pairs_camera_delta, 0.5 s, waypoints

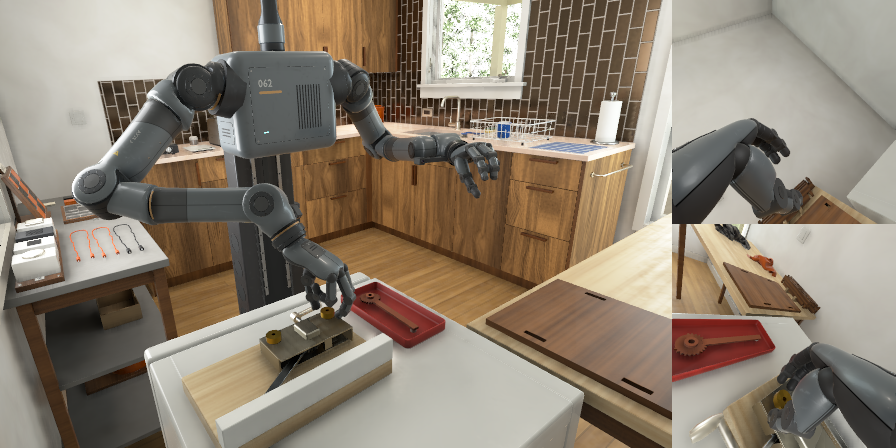R -14 152 763, 5 94 32, 90 10 -42, 37, tips 17 21 124, 26 74 125, 6 74 125, -13 40 66. L 320 -90 896, 18 85 -49, -10 51 85, 48, tips 17 -15 124, 26 -79 125, 6 -79 125, -13 -40 66. Camera 482, -4 -94 -33

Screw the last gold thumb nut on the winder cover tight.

R: position x=-2 y=+2 z=-5 rotation rx=-2.6 ry=-52.8 rz=-17.9 grip=+1 thumb thumb_x=+0 thumb_y=+0 thumb_z=+0 index index_x=+0 index_y=+0 index_z=+0 middle middle_x=+0 middle_y=-1 middle_z=+0 ring ring_x=+0 ring_y=+0 ring_z=+1 | L: position x=+0 y=+0 z=+0 thumb thumb_x=+0 thumb_y=+0 thumb_z=+0 index index_x=+0 index_y=+0 index_z=+0 middle middle_x=+0 middle_y=+0 middle_z=+0 ring ring_x=+0 ring_y=+0 ring_z=-1
